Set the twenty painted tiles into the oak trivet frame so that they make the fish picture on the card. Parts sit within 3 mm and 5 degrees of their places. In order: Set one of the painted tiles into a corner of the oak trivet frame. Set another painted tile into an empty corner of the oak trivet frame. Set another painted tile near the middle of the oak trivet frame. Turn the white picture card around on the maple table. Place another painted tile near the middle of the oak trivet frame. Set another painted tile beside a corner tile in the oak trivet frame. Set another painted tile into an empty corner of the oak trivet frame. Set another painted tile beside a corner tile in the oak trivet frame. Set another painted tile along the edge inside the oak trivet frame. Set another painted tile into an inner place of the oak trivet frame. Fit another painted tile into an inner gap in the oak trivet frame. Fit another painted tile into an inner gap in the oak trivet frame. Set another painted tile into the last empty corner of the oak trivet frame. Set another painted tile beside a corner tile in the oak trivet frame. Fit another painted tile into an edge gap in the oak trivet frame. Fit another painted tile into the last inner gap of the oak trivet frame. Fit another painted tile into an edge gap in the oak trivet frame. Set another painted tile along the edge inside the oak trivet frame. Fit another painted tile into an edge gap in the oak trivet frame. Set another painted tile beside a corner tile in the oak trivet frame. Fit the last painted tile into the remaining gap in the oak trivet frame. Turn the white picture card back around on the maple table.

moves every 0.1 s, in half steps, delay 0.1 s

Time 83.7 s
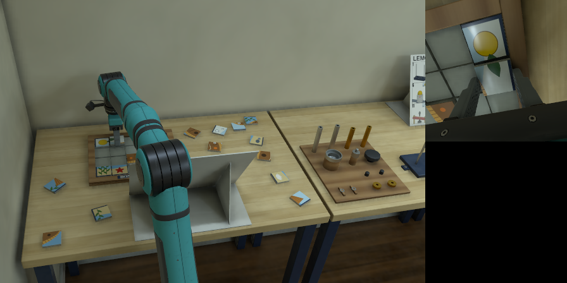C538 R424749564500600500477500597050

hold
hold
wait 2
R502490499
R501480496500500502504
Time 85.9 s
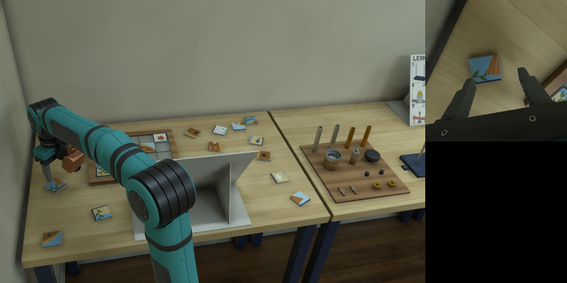C538 R386744506501600500548499587065

hold
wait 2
R502498499
hold
hold
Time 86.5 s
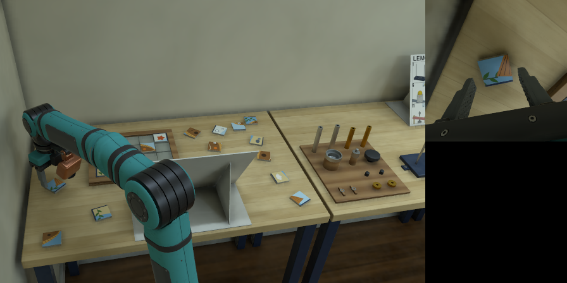C538 R384746504500600500551500586065

hold
R502508499
R503520498
R503528498
R503526498
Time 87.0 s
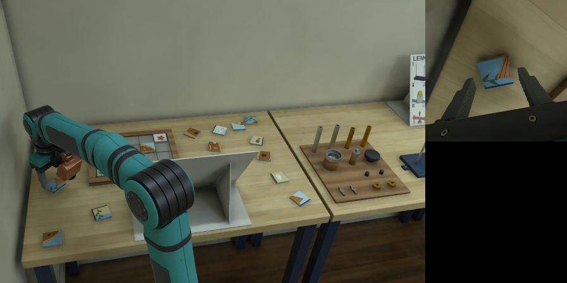C538 R384749504500600500551500586065

R502520499
R502512499
hold
hold
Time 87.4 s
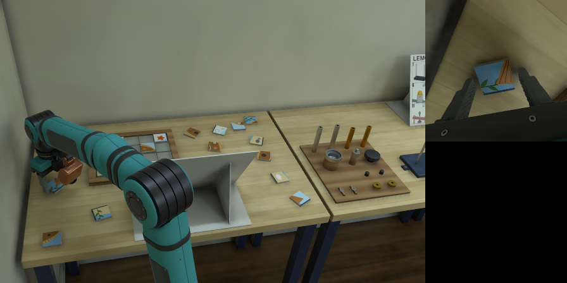C538 R385753504500600500551500586065

R501498497501500502460
R501498497501500502460
R502498499500500500460
R502496499500500500490
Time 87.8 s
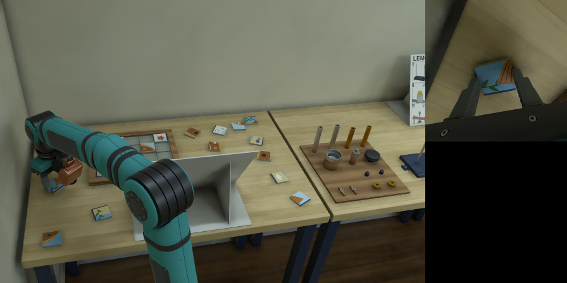C538 R384753504500600500551500586050

R502496499500500500490
R503496498500500500490
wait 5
R501490497
R502480499
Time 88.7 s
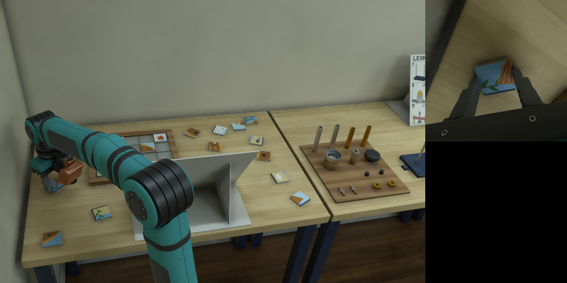C538 R385753504500600500551500586050

R508458502500498500500
R519442508500496500500
R544440520501488502500
R573452534501480502500
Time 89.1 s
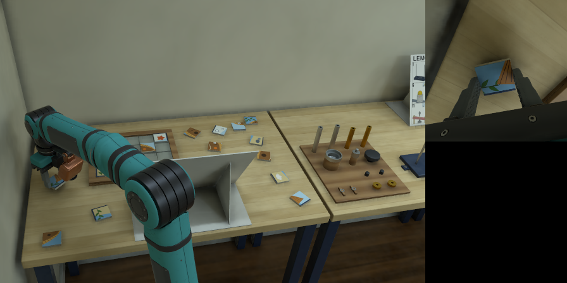C538 R386747504500600499550500586050

R603472548502472499500
R621486557502470499500
R630496563501468497500
R634496565502468499500
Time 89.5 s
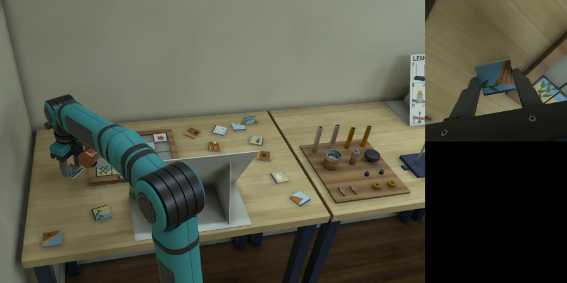C538 R400742512500600500537500593050

R635498565501468497500
R636498564502468499500
R635498564501468498500
R634498564502466498500
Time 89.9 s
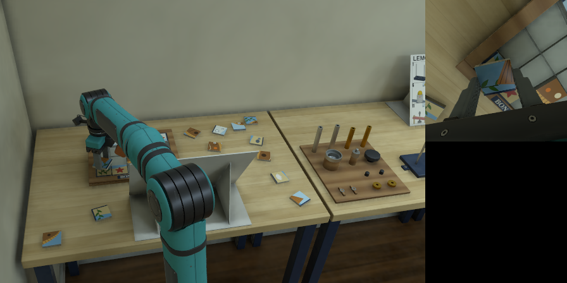C538 R423741523499600500519500598050

R634498564500466498500
R636498566500466500500
R636498565500468500500
R631502564502468498500
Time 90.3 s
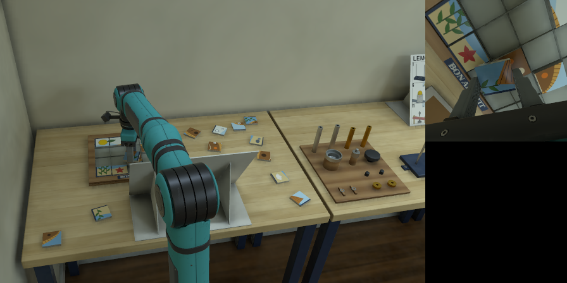C538 R446741535499600499499501600050

R615514555502472498500
R594526545502476498500
R562528528502484498500
R534522515500490498500
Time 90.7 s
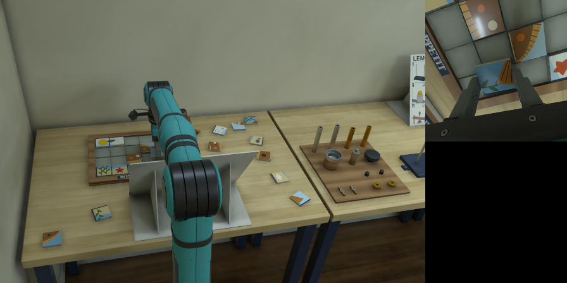C538 R466744545499600500481500598050

R513512505
hold
hold
R500498498
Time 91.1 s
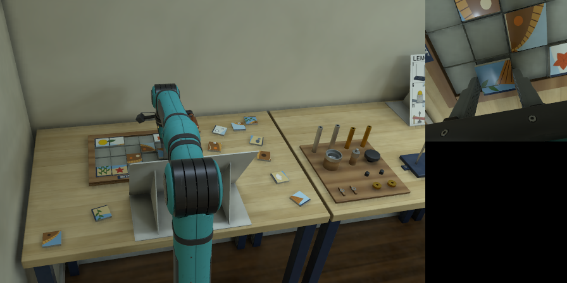C538 R471747547500600500477500597050

hold
hold
hold
R499498498
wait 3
R500504498
R502510500
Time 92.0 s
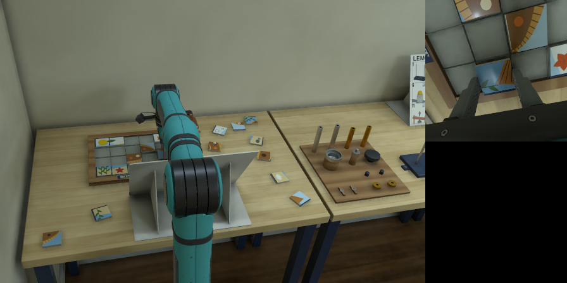C538 R470747547500600500477500597050

R502514500
R502512500
R500508498
R500504498502500500511
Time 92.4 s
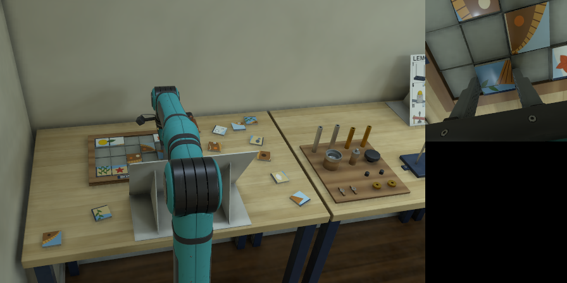C538 R470749547500600499477501597050

R500502498
hold
hold
hold
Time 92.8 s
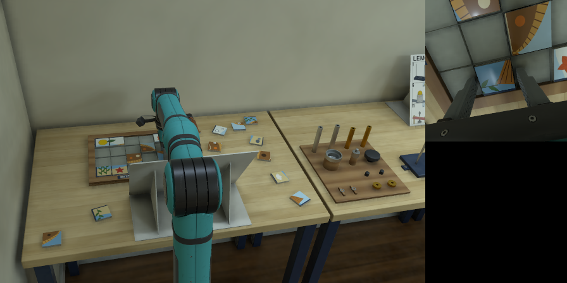C538 R470750547500600500477500597061

hold
R500490498
R502480499500500500504
R508462502
R519452507500504500500
R549456520500510500500
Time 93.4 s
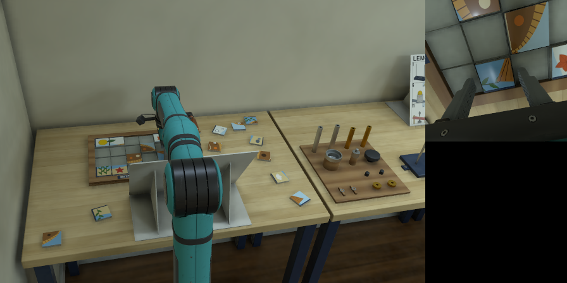C538 R471748547500600500477500597065

R583468534500518500500
R614484549500524500500
R636492558500526500500
R647496562500528500500
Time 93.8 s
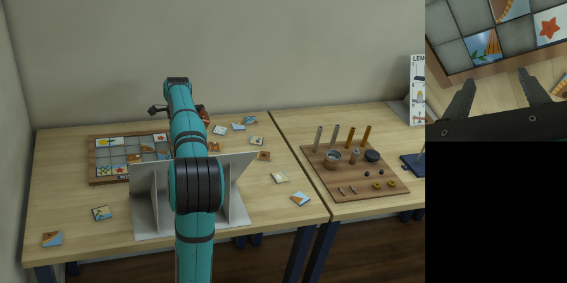C538 R482742552500600500486500599065

R646502561500528498500
R629512554500524498500
R603524544500520498500
R566526527500514498500
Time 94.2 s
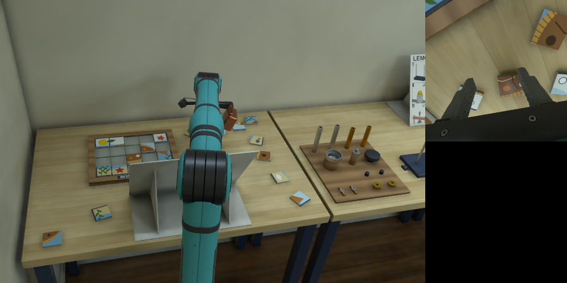C538 R507742563499600500502500600065

R535520512
R512510503502504498500
hold
hold
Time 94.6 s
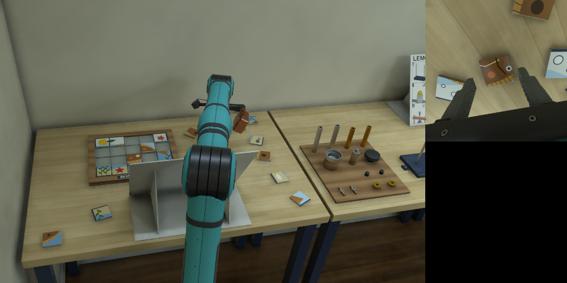C538 R516746567500600500508500600065

R500498498500500500500
hold
R500498498
R500508500
R500520500
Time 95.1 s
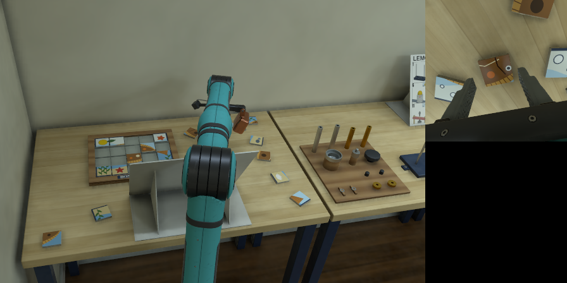C538 R516747567500600500509500600065

R500528500
R500526498
R500520498
R498512498
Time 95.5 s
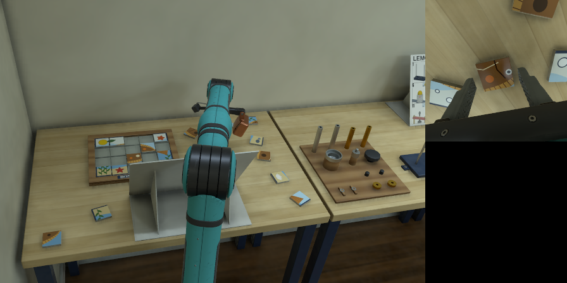C538 R516751567500600500509500600065

hold
hold
R500498498
R500498498500502500460
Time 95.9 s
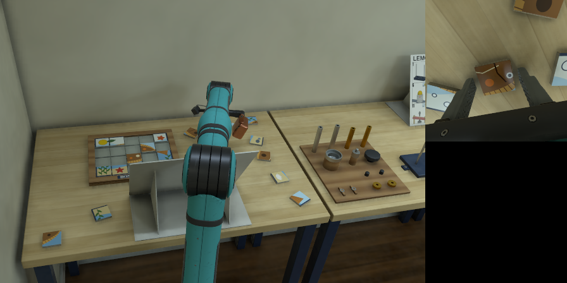C538 R516753567500600500509500600065

R500498498500502500460
R500498498500500500460
R500496498500500500490
R500496498500500500490
R500496498500500500490
hold
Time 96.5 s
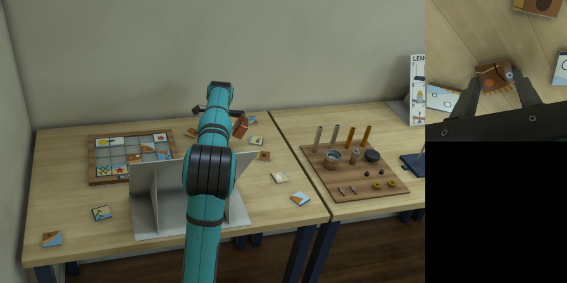C538 R516753567500600500509500600050

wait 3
R498490500
R498480498
R492458497500494500500
R479442494500486500500
R447442488502464500500
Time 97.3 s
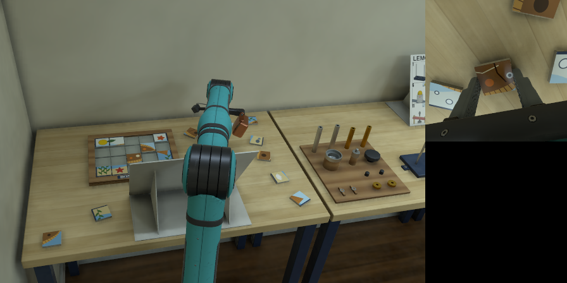C538 R516750567500600500508500600050

R413454483500444500500
R380472477500424500500
R358486473500414500500
R347496470500410502500
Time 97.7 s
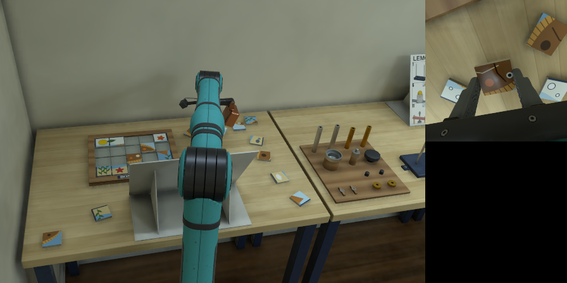C538 R503742565501600500480500598050

R343496470499408502500
R343496468499408502500
R344498468500406503500
R343498468500408503500
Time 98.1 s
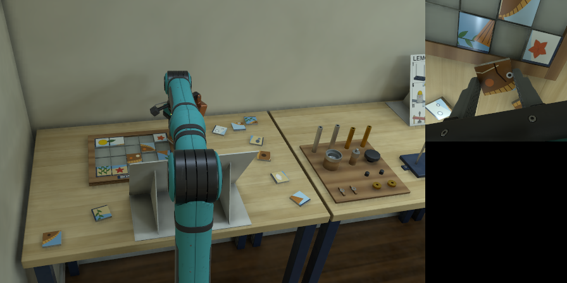C538 R476742560501600500431501573050

R344498468501408502500
R343498469501408502500
R349502470501408502500
R367514474499418502500
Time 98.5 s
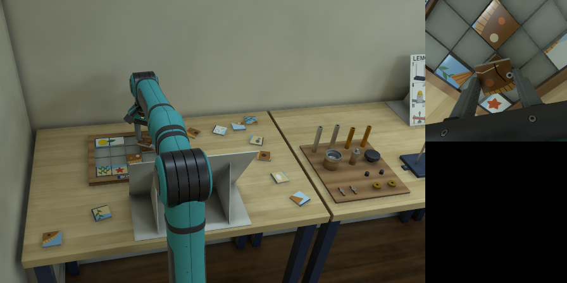C538 R449742555501600500403501525050

R393524480498430502500
R432528487500454502500
R465522492500474502500
R489512496
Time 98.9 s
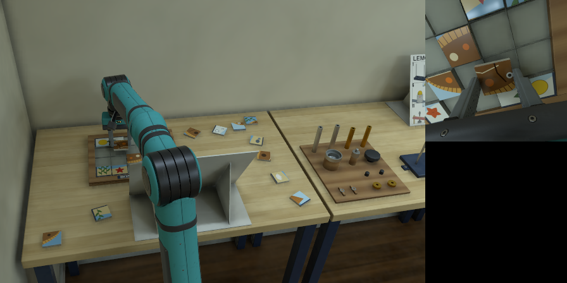C538 R429745551501600500402501481050

hold
hold
hold
hold
hold
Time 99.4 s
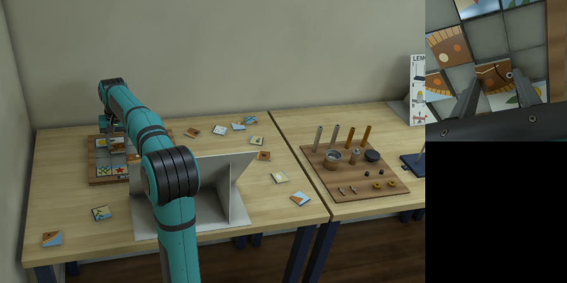C538 R427747551500600500403500477050

hold
R502496499
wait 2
R503502497
R501508496500498500500
R501512496
R501512496
R502508499
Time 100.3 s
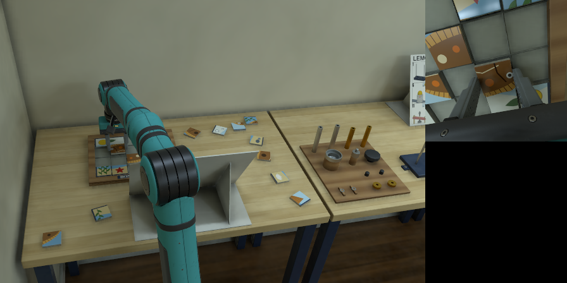C538 R427749551500600500403500477050

R502504499500500500511
hold
R502500499
hold
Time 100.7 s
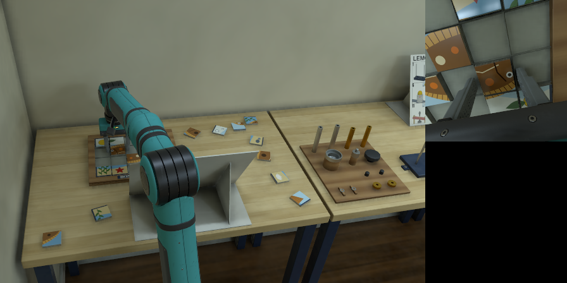C538 R427750551500600500403500477061

hold
hold
R500490498
R501480496502500500504
R498462489
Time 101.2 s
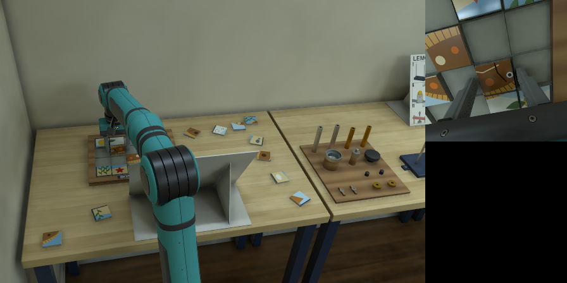C538 R427750551500600500403500477061

R497450477
R488452448
R477466414
R468482379
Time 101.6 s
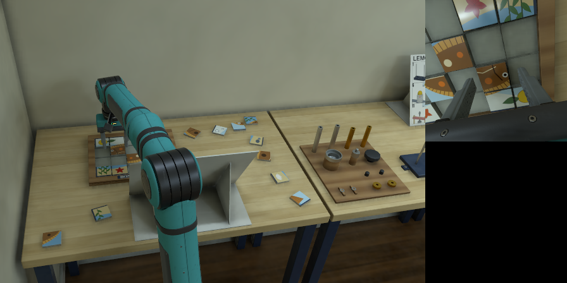C538 R426743546500600500403500476065

R461492357
R459496346
R458496344498498501500
R458496344
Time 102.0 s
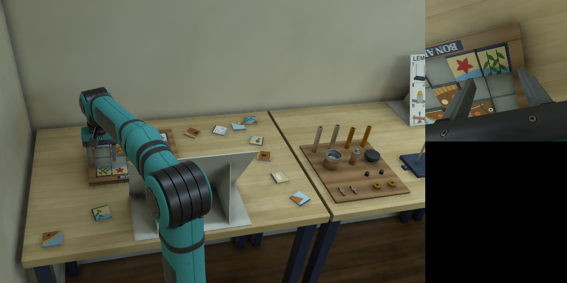C538 R420742525500600501403501476065

R457498341
R457498341500498500500
R458498341
R455498342
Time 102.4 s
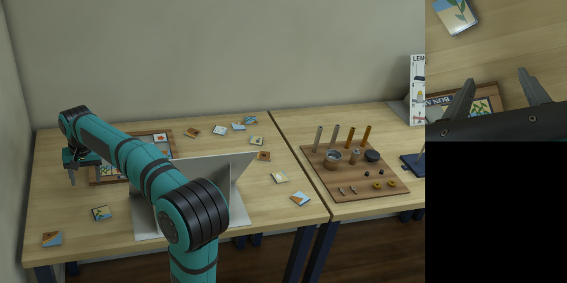C538 R411742495500600501403501475065

R456498342
R456498344498498501500
R459500347
R463512366
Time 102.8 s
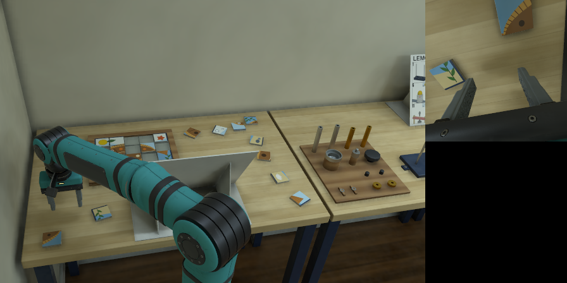C538 R403742468501600501403501474065

R469522390
R480526428
R490520460
hold
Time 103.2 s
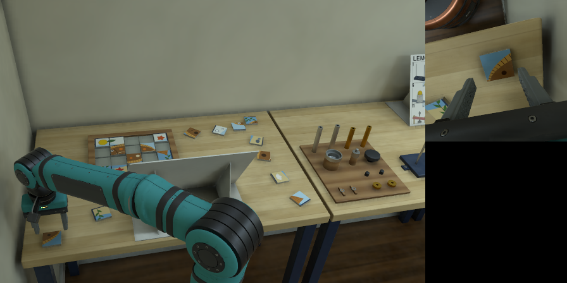C538 R399745451500600501403501474065

R500504494
hold
hold
hold
R502508499
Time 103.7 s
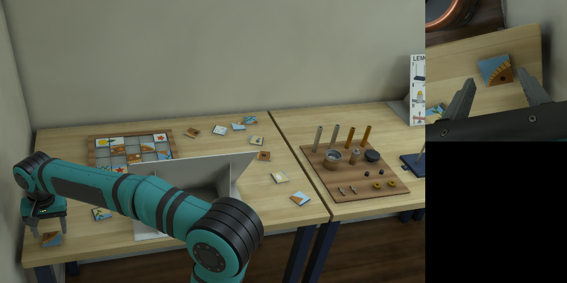C538 R398747449500600500403500474065

R501520498
R501528498
R501526498
R502518499
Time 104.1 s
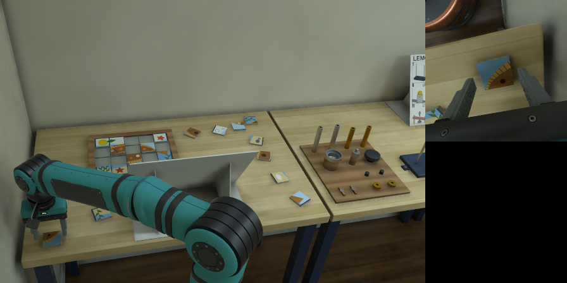C538 R398749449500600500403500474065

R502512499
hold
hold
hold
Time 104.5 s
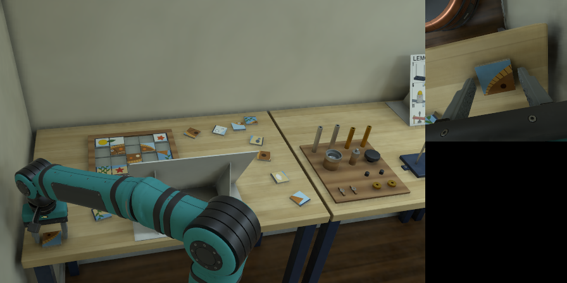C538 R398753449500600500403500474065

R502498499500500500460
R502498499500500500460
R502496499500500500460
R501496498500500500490
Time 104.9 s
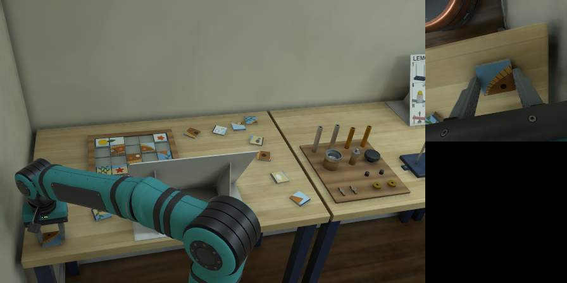C538 R398753449500600500403500474050

R501498498500500500490
R501498498500500500490
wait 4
R502490499
R502478501
R506458508
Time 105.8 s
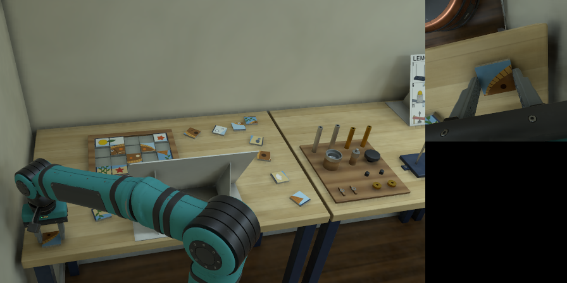C538 R398753449500600500403500474050

R513442522
R529442555
R543454594
R561474628
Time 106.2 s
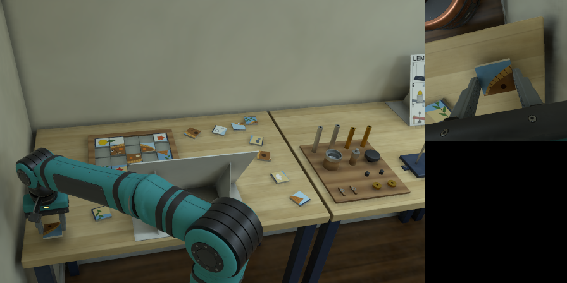C538 R400744453500600500403500474050

R572488650502502501500
R580496656
R581498656502502499500
R583498650
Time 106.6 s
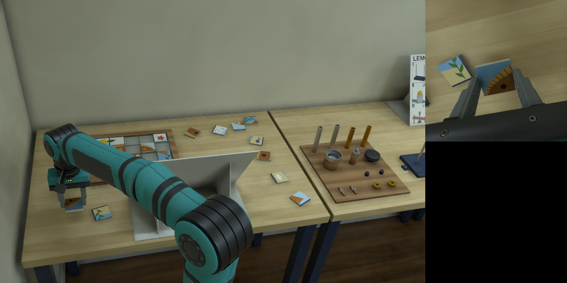C538 R410741477499600499403499475050

R583498643
R585498635
R584498631
R584498623502502499500
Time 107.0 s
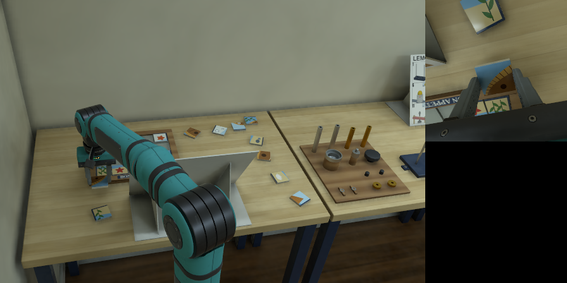C538 R424741502499600499403499475050

R583498618
R584498610
R586500604
R585500597
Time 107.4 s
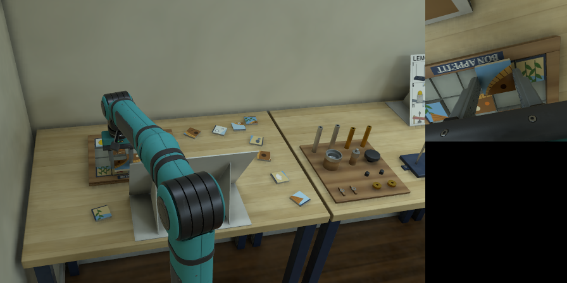C538 R438741523500600500403499476050

R581504588
R573514573
R558526558500502498500
R539528534
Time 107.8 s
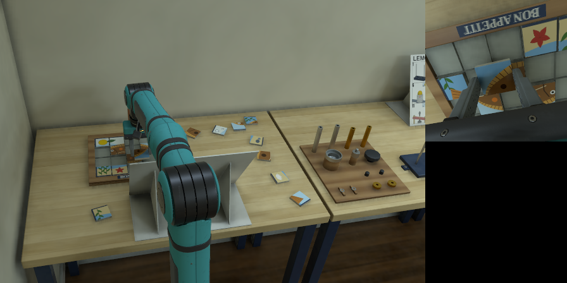C538 R451742537500600500403500476050

R520522517
R509512504
hold
hold
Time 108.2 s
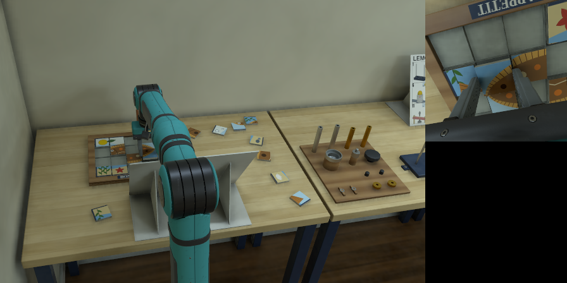C538 R457747543500600500403500477050

hold
R502502500
R502506500
R502510500
R500508498
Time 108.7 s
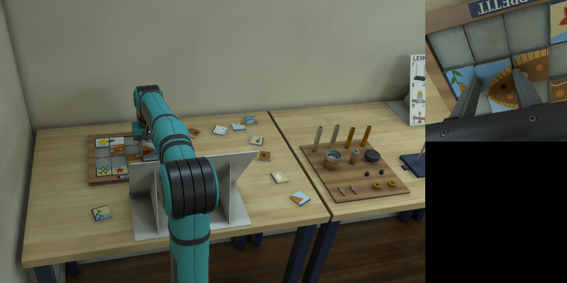C538 R457748544500600500403500477050

R500506498
R500502498501500502511
hold
hold
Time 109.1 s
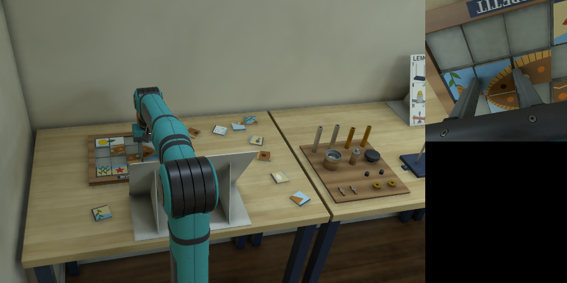C538 R457749544500600500403500477060

R500498498500500500500
hold
hold
hold
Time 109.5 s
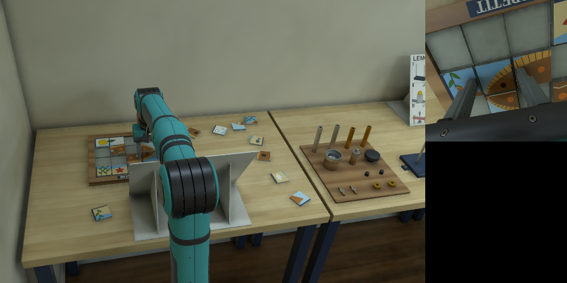C538 R457749544500600500403500477061

R502490499
R502480499500500500504
R505464503500502500500
R512454511500508500500
R532460532500520500500
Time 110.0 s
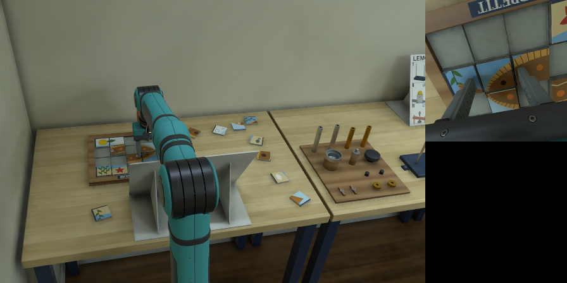C538 R457747544500600500403500477065

R551474554500532500500
R571488578500542500500
R582494592500546500500
R587496598500550500500
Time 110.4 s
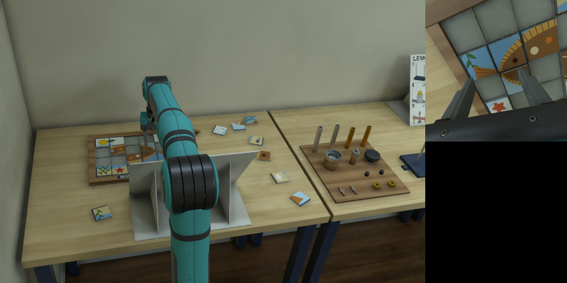C538 R464742552500600500400500493065

R590498600500550500500
R590498599500552498500
R588502597502550498500
R578512586501546498500
